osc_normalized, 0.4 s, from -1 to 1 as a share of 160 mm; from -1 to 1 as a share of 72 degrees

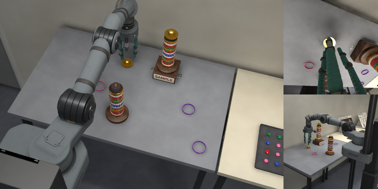R 746 -37 67, 4 0 -100, 86 -51 4, 52. Base. Camera -396 -417 1388, 57 15 -81, 29 -96 3

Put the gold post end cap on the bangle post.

[-0.016, 0.003, -0.208, 0.002, 0.010, 0.000, 0.19, 0.000, 0.000, 0.000]
